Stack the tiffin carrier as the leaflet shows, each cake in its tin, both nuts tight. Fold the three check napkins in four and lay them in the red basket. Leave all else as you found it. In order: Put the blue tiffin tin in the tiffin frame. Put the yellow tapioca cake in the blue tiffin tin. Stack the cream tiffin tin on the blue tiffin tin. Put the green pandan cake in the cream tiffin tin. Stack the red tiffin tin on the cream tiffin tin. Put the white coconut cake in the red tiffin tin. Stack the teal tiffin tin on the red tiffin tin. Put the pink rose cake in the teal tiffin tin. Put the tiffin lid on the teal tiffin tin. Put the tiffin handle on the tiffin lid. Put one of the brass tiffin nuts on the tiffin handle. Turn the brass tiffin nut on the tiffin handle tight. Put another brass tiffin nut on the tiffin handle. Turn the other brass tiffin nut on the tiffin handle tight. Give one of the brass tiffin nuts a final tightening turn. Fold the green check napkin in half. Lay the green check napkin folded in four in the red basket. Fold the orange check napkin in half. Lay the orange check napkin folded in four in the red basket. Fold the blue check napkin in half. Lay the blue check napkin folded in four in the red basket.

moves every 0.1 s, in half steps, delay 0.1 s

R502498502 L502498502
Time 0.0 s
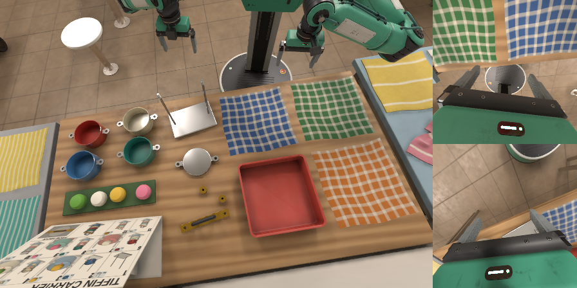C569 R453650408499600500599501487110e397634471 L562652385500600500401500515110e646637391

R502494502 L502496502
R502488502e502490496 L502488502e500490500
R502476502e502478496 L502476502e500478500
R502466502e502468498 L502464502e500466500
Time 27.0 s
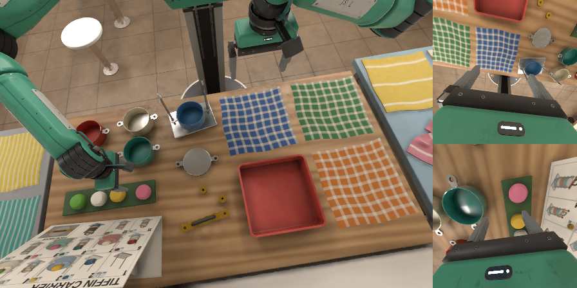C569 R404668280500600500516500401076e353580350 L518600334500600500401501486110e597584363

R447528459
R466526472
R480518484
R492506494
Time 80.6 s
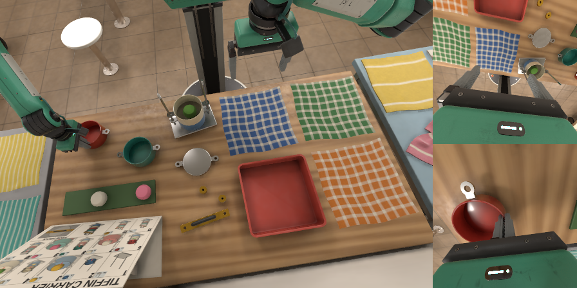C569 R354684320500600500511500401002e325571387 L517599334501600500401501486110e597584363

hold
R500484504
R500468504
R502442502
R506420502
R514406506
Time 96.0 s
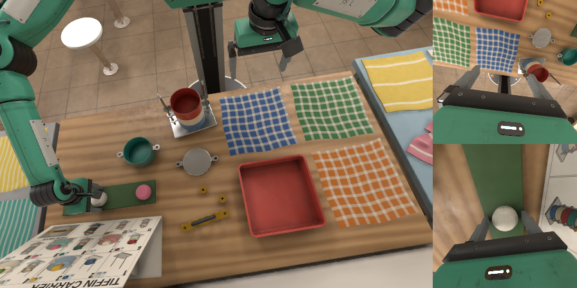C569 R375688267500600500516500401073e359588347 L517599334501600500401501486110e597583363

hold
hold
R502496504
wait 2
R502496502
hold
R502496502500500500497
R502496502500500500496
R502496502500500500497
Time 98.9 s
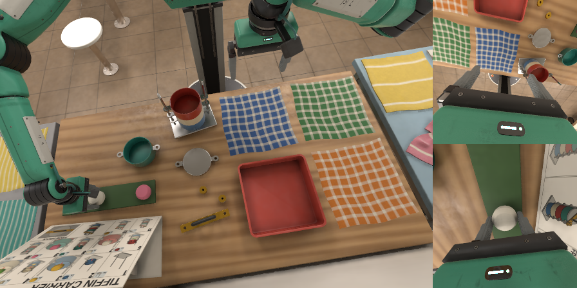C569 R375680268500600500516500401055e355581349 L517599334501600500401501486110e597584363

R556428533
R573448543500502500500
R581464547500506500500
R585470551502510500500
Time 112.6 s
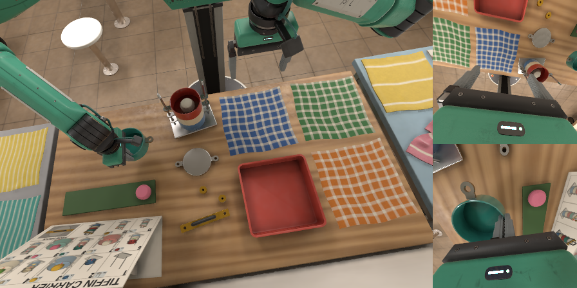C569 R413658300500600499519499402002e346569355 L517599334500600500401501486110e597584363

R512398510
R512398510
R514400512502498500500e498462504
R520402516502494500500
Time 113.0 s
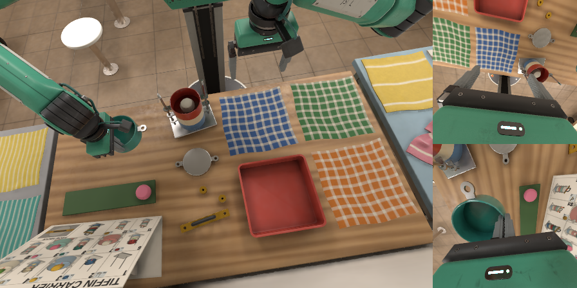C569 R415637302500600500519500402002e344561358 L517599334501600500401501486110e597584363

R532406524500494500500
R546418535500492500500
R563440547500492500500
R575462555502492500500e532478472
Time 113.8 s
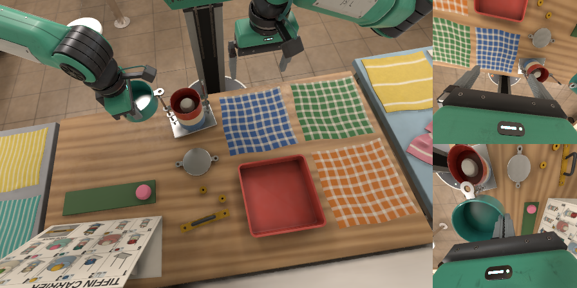C569 R441619321500600499530499405002e354552350 L518599334501600500401501486110e597584362

R581498563502494500500
R581500563e561488457
R579506563500498498500
R575514559
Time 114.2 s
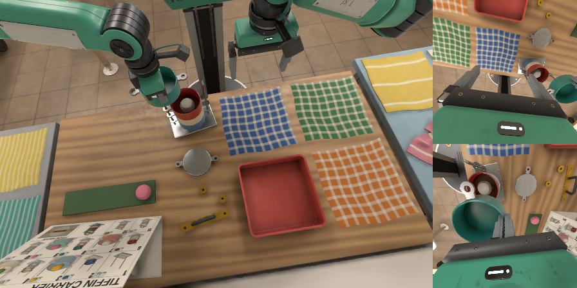C569 R457620333500600500533500405002e366550341 L518599334501600500401501486110e597584362

R555536543
R530552524
R510548510
R500532504
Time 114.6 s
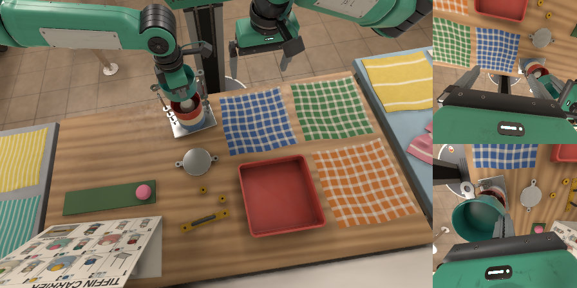C569 R465629339500600500533500406002e374555336 L518600334500600500401500486110e597584363

R498514504
hold
hold
hold
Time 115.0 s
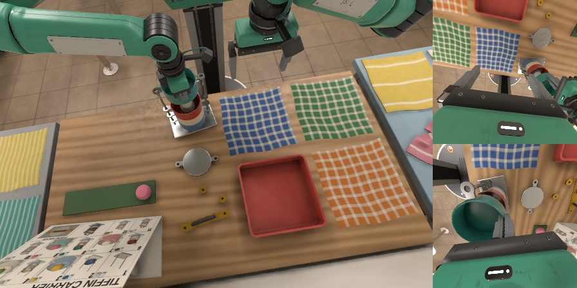C569 R465631339501600500533500406002e374556336 L518599334500600500401500486110e597584363

hold
R500502500
R500506500
R500508502
R500506502
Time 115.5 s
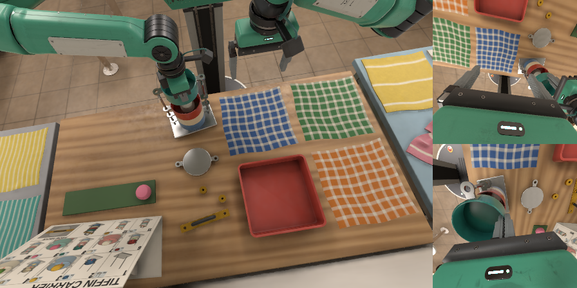C569 R465632338501600500533500406002e375557336 L518599334500600500401500486110e597584363

R500508502
R500510502e504500498
R500510504
R500508502
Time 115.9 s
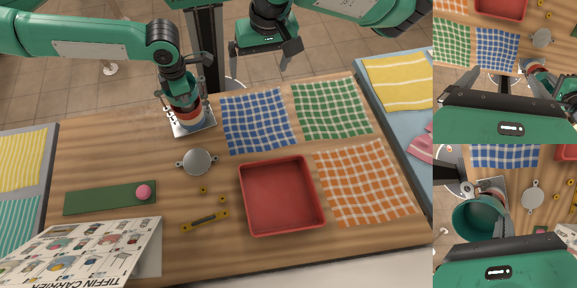C569 R465634338501600500533500406002e375557335 L518600334500600500401500486110e597584363

R500510504
R500510502
R500510502
R500508502
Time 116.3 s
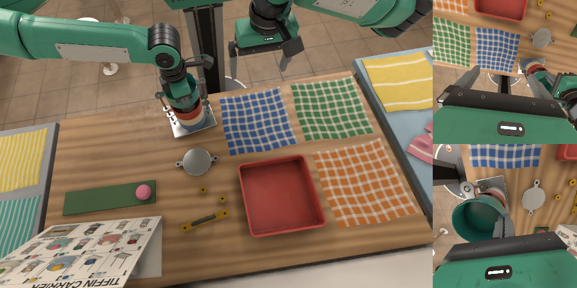C569 R465637338501600500533500406002e375559335 L518599334500600500401500486110e597584363

R500510502
R500510502
R500510502
R500508504
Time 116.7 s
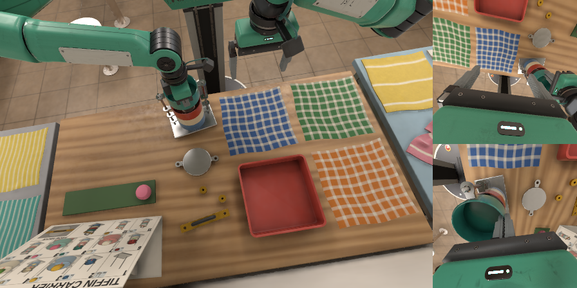C569 R465639338501600500533500406002e376560335 L518599334500600500401500486110e597584362

R500510504
R500510504
R500510502
R500508502
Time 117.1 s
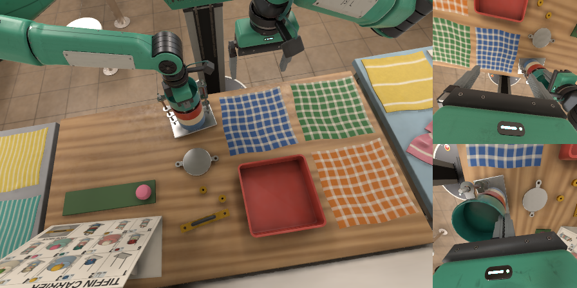C569 R465642339500600500533500406002e376562335 L518599334500600500401500486110e597584362

R498510502
R498510502
R500508502
R500506502
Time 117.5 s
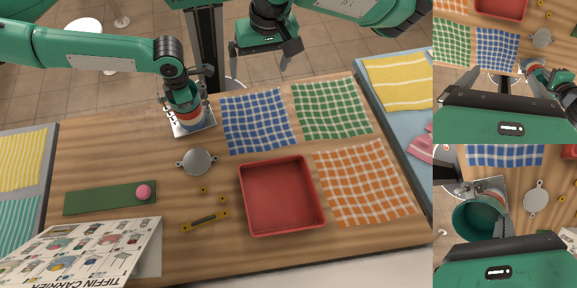C569 R465644338501600500533500406002e376563334 L518599334500600500401500486110e597584363

R500506504
R500506504
R500504502
R500504502
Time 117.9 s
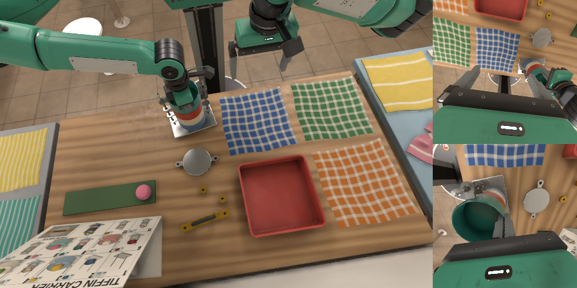C569 R465646339501600500533500406002e376564334 L518599334500600500401500486110e597584363

R500504502
R500506502
R500498502
hold
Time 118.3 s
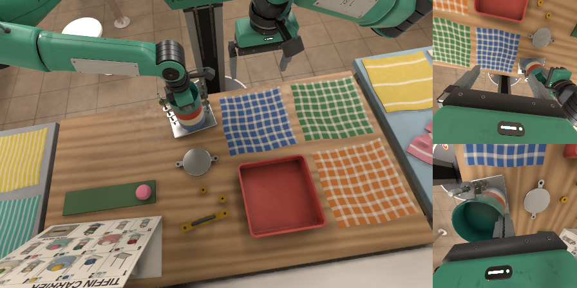C569 R465647338500600500533500406002e377565334 L518599334500600500401500486110e597584363

hold
hold
hold
hold
R500498502500500500520
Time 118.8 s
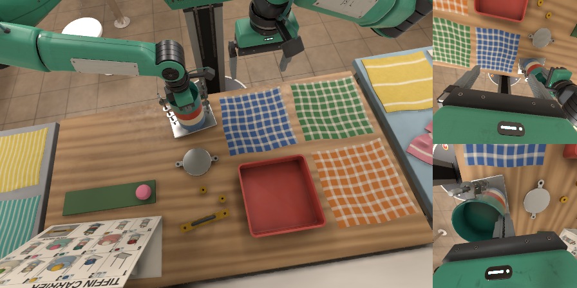C569 R465646338500600500533500406002e376565334 L518599334500600500401500486110e597584363

hold
hold
hold
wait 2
R500484504
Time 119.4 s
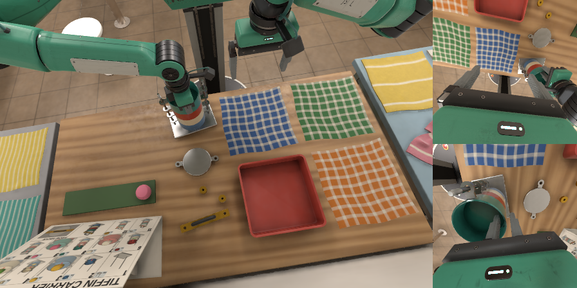C569 R465646338500600500533500406022e376565334 L518599334500600500401500486110e597584363

R500466502
R502442490
R506430474
R509444444
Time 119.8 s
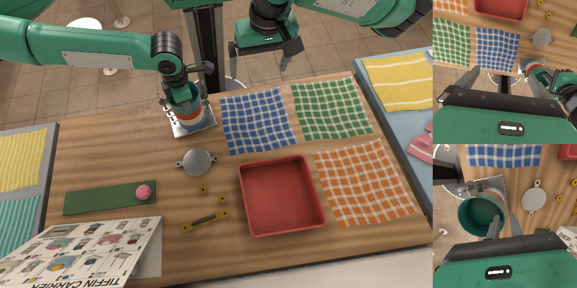C569 R465636336500600500533500406022e375559335 L518599334500600500401500486110e597584363

R509472418
R489498404e500502500
R465516408500502502512e484504506
R443528421498506500500
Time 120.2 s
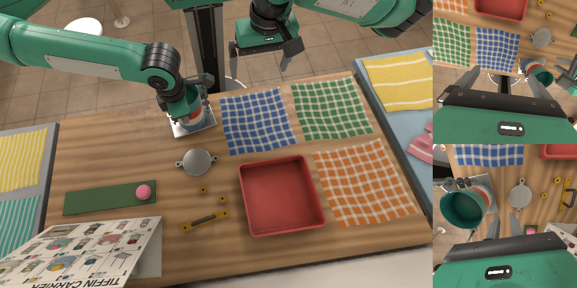C569 R462635315500600501532501405034e375559335 L518600334500600500401500486110e597584362

R433534429498508500513
R427536433498508500500
R427536435500508500511
R429536435500508500500
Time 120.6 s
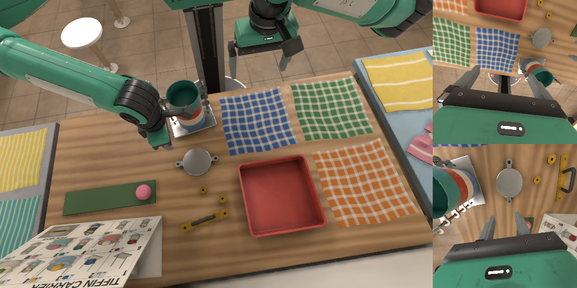C569 R447643301500600501526501404055e367563339 L518599334500600500401500486110e597584362

R431536435498510502510
R431536437498510502500
R429536437498510500509e492514504
R431542439498508500500e500518500
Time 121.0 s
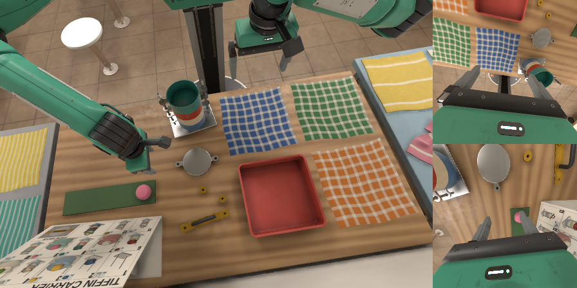C569 R434650289500600501520501402074e363567341 L518599334500600500401500486110e597584362

R435548439498506500500
R443562447500504500500
R451572457500504502500
R464576468498502502500
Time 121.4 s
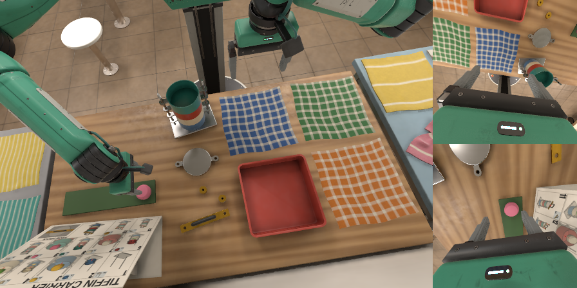C569 R422663277500600501516501401074e364573341 L517600334501600500401501486110e597584363

R476570478
R486550488
R492530494
R498512498
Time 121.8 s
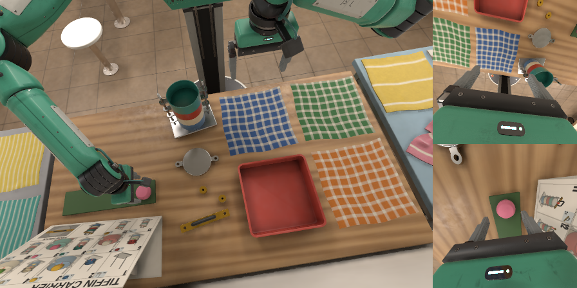C569 R418674273500600500516500401074e367580340 L518599334501600500401501486110e597584363

hold
R500498502
hold
R500498502
R500502502
R500510502
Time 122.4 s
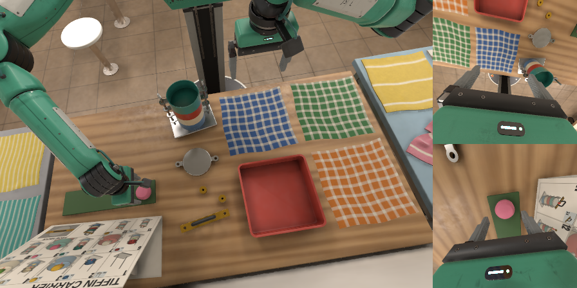C569 R418675273500600500516500401074e367580340 L518599334500600500401501486110e597584363

R500520502
R498530502
R498536502
R498536504500502498500
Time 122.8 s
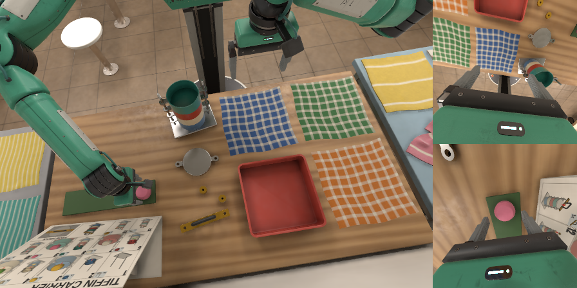C569 R417680273500600500516500401074e369584340 L518599334500600500401501486110e597584363

R500532504
R500528502
R502520502
R500512502
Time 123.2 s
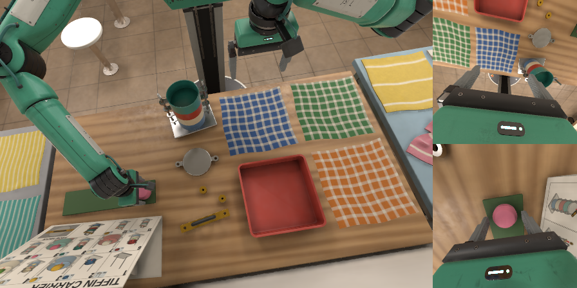C569 R417687273501600500516500401074e370587340 L517599334501600500401501486110e597584363

R500504502
hold
hold
hold
hold
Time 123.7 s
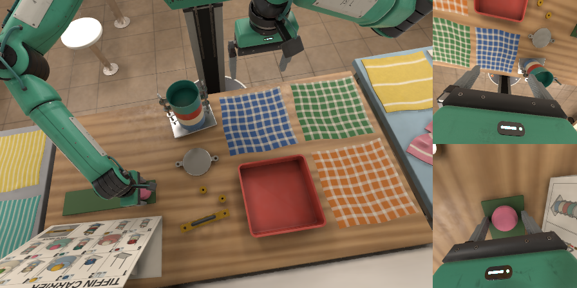C569 R417689273500600500515500401074e370588340 L518599334500600500401501486110e597584363

hold
R500496504
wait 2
R502498502
hold
R502498502500500502497
hold
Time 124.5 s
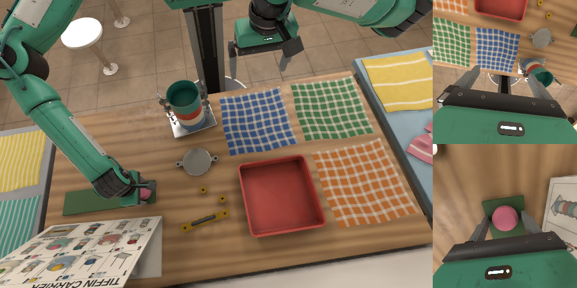C569 R417689273500600500515500401073e371588340 L518599334500600500401501486110e597584363

R500496502500500500497
hold
R500498502500500500497
hold
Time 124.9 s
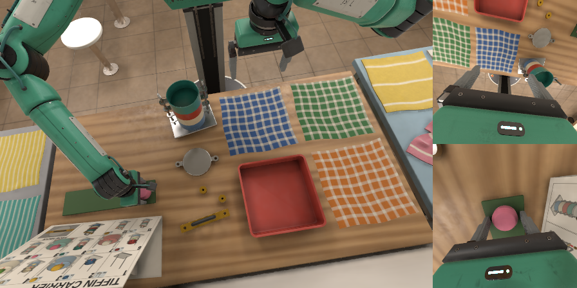C569 R417688273500600500515500401065e371588340 L518599334500600500401501486110e597584363

R502498504498500500497
hold
R500496502500500500497
hold
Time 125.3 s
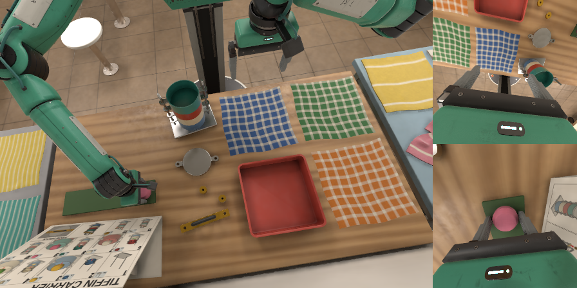C569 R417689273500600500515500401059e370588340 L518599334500600500401501486110e597584363

R500498502500500500497
hold
R500498502500500500497
hold
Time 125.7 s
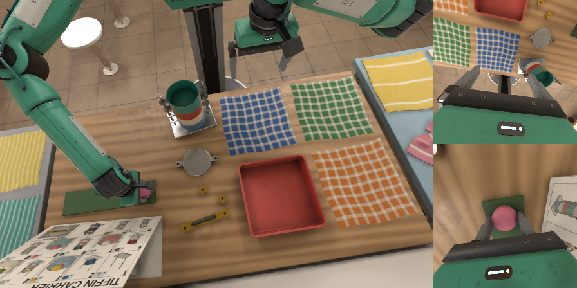C569 R417688273500600500515500401055e370588340 L518599334500600500401501486110e597584363

hold
hold
R502484504
R502468504
R504444504e490468498
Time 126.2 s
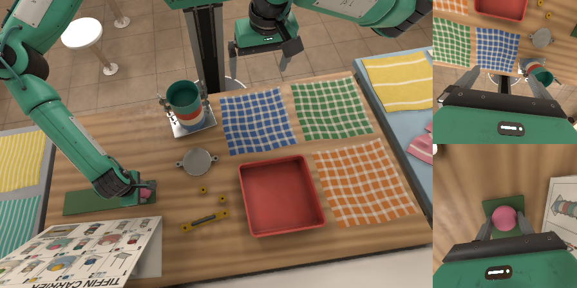C569 R417687273500600500515500401055e369586340 L518600334500600500401501486110e597584363

R510424510
R520414520
R530418532
R545430541500504500500
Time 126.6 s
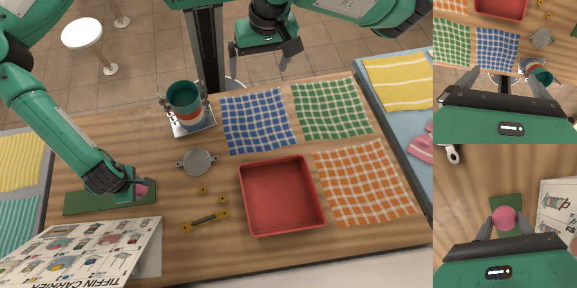C569 R420672276500600500516500401055e365577341 L518599334500600500401501486110e597584362

R553440549500510500500
R561446557500516500500
R561448557500522500500
R561450559502526500500e514474490
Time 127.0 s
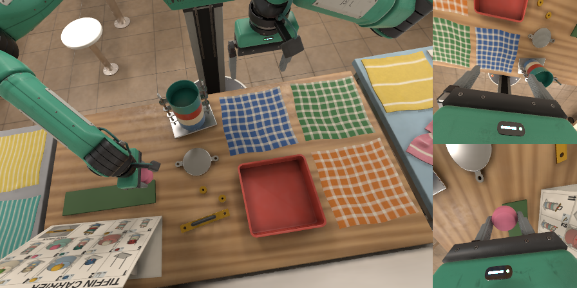C569 R431660286500600499507499400055e363571341 L518599334500600500401501486110e597584362

R561450557502526500500
R561452557502526500500
R561452557500526500500
R559450557500526500500
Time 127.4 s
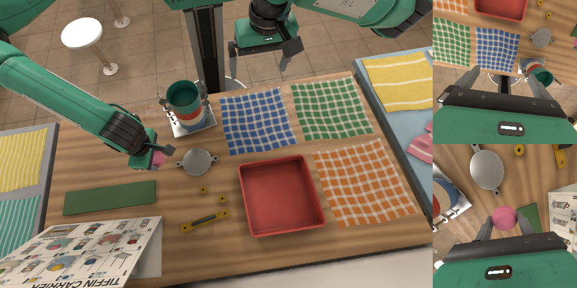C569 R443650298500600500488500401055e366566340 L518599334500600500401501486110e597584362

R559450559500526500500
R559452559500526500500
R557452561500522500500
R551454567502516500500e526474488
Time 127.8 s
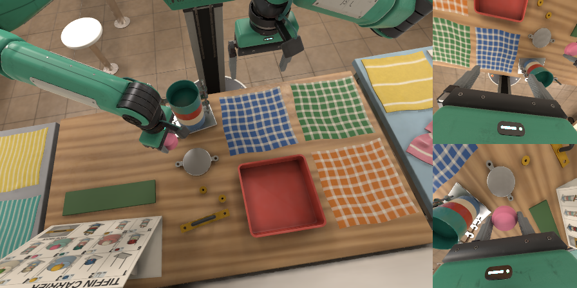C569 R455641309500600499470499405055e370562337 L518599334500600500401501486110e597584362

R545458573502510500500
R535464582500506500500
R523472590
R505482592
